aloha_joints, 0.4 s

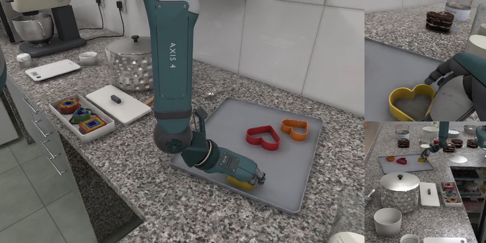R joints 27 75 107 -50 47, 548 -205 30, 48 25 -84, 46 -89 0, 50, tips 15 2 124, 15 91 125, 6 43 71. Torso joints 896. Base. Camera 190 -519 498, 43 71 -56, 84 -53 -3
[0.463, 1.304, 1.871, -0.871, 0.828, 0.52, 0.015, 0.002, 0.124, 0.015, 0.091, 0.125, 0.006, 0.043, 0.071, 0.896, 0.000, 0.000, 0.000]

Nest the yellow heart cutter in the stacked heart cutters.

[0.463, 1.266, 1.904, -0.866, 0.828, 0.54, 0.015, 0.001, 0.124, 0.015, 0.092, 0.125, 0.006, 0.043, 0.074, 0.896, 0.000, 0.000, 0.000]
